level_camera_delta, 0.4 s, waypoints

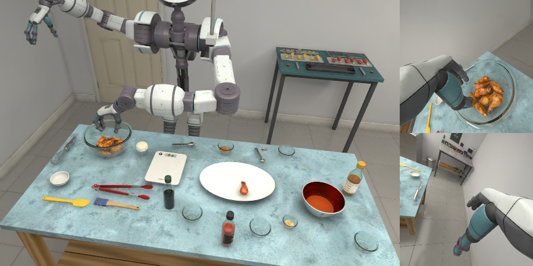R -861 611 1648, 0 100 -1, -54 -1 -84, 119, tips 21 -14 152, 30 130 154, 6 130 155. L -433 901 1197, -10 99 0, 97 10 -23, 51, tips 21 -22 153, 30 -93 155, 6 -94 155. Base. Camera 1060, 2 61 79, 100 -3 0

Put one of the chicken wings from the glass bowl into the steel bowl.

R500500500t500500500i500500500m500500500 L445504522503558503499t500500500m500501500 B500500500
